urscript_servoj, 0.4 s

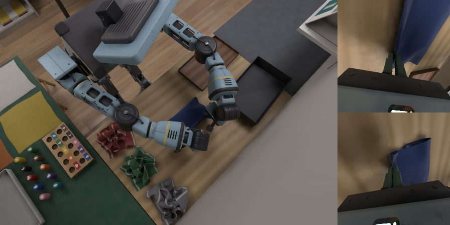R joints 124 -5 -97 28 -72 104 -53, 607 -45 28, -36 0 -93, -93 3 36, 2. L joints 124 9 -95 44 106 -104 -57, 610 128 31, -35 1 -94, -94 4 35, 8. Torso joints 306. Base. Camera 701 -241 1004, -23 23 -94, 70 71 0
servoj([2.1583, -0.0942, -1.6948, 0.4949, -1.2538, 1.8135, -0.9336]) # right
rq_move(251) # right
servoj([2.1659, 0.1618, -1.6620, 0.7689, 1.8415, -1.8160, -0.9866]) # left
rq_move(237) # left
set_torso([0.306])
set_base([0.000, 0.000, 0.0000])

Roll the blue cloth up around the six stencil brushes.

servoj([2.1548, -0.0359, -1.6894, 0.6272, -1.2480, 1.7850, -0.8628]) # right
rq_move(255) # right
servoj([2.1553, 0.2018, -1.6571, 0.8578, 1.8400, -1.7957, -0.9390]) # left
rq_move(238) # left
